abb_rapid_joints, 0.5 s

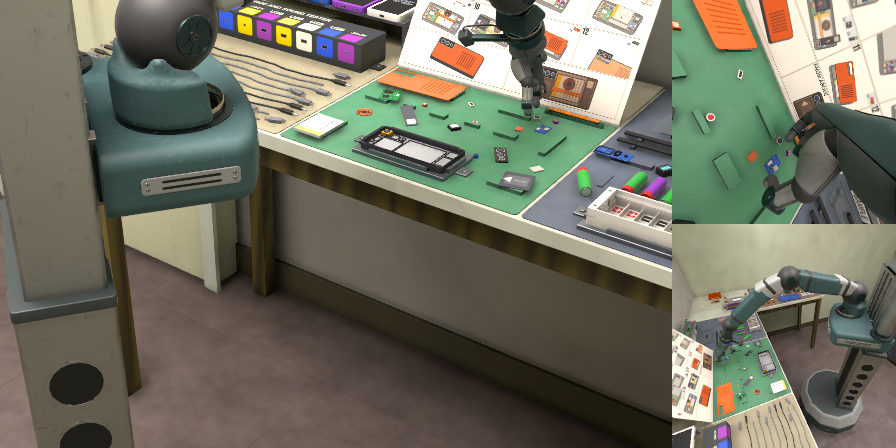R joints -25 67 63 22 -33, 699 291 33, 8 -32 -94, 61 76 -21, 35, tips 15 11 113, 16 79 114, 6 43 74. Torso joints 694. Base. Camera -100 -1131 767, 26 82 -51, 95 -30 0
MoveAbsJ [-24.9,66.9,62.8,22.0,-33.0], vmax, fine, tool0;
g_MoveTo 35.5;
Set_thumb [15.3,10.8,113.4];
Set_index [15.5,79.0,113.9];
Set_middle [6.4,43.4,74.4];
Set_torso [694.2];
Set_base [0.0,0.0,0.0];

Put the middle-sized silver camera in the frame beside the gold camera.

MoveAbsJ [-24.9,66.6,63.4,20.6,-32.5], vmax, fine, tool0;
g_MoveTo 23.1;
Set_thumb [16.2,22.6,106.3];
Set_index [16.4,70.9,108.0];
Set_middle [6.4,43.1,74.2];
Set_base [0.1,0.0,0.0];
